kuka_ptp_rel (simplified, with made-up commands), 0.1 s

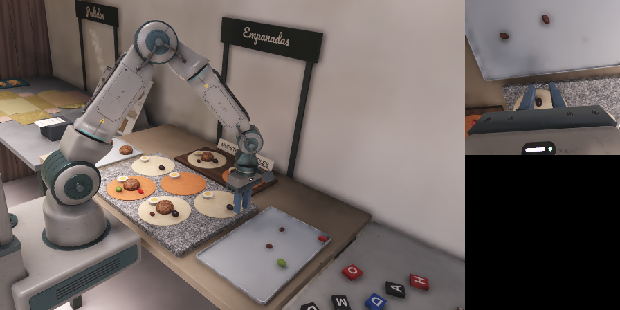R joints 10 30 -23 113 17 41 47, 467 -219 889, 0 0 -100, -100 1 0, 29. Torso joints 491. Base. Camera -276 -778 1489, 70 58 -42, 67 -74 9

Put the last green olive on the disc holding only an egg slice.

PTP_REL {A1 2.61, A2 0.81, A3 -0.27, A4 -1.42, A5 0.35, A6 0.76, A7 -1.89}
GRIP(31.8)
